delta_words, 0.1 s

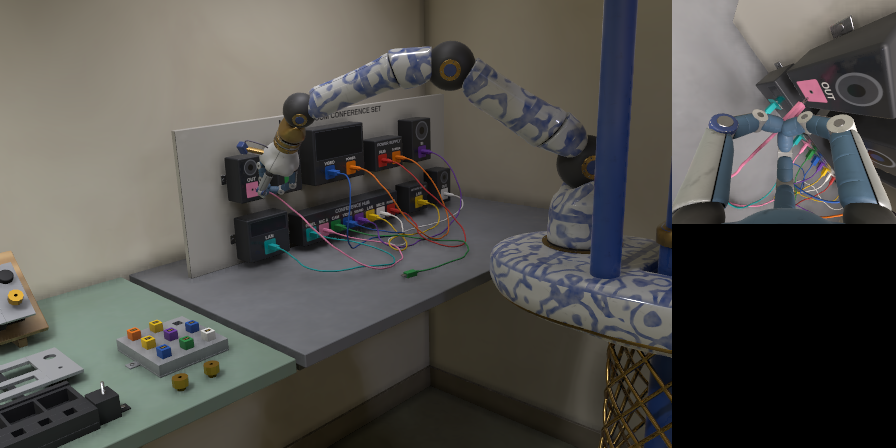R -182 323 1526, -39 79 48, 42 -31 85, 0, tips 0 -9 134, 4 3 130, -8 6 134. Base. Camera 526, -1 26 97, 100 5 0

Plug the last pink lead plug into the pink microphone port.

R left 5 up 1 away 3 tipnear 1 tipright 1 close 1t500511492i490494493m514491488 B500500500
